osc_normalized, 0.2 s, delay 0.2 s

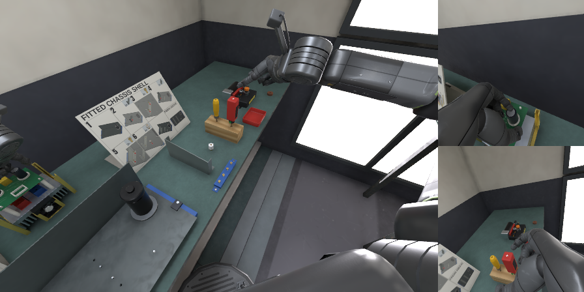R 539 -254 382, 55 54 -64, 71 -71 0, 47, tips 15 4 125, 15 89 125, 6 44 74, -10 40 66, -21 39 60. L 560 511 186, 41 4 -91, 7 -100 -1, 19, tips 16 -24 124, 14 -72 127, 6 -43 74, -10 -40 66, -21 -40 59. Base. Head -16 47. Camera 61 -28 632, 66 -18 -73, -27 -96 0

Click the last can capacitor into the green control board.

[-0.002, -0.001, 0.001, 0.000, 0.000, 0.000, 0.02, 0.000, 0.000, 0.000, 0.000, 0.000, 0.000, 0.000, 0.000, 0.000, 0.000, 0.000, 0.000, 0.000, 0.000, 0.000, 0.000, 0.009, -0.075, 0.000, 0.000, 0.000, 0.63, 0.000, 0.000, 0.000, 0.000, 0.000, 0.000, 0.000, 0.000, 0.000, 0.000, 0.000, 0.000, 0.000, 0.000, 0.000, 0.000, 0.000, 0.000, 0.000, 0.000]
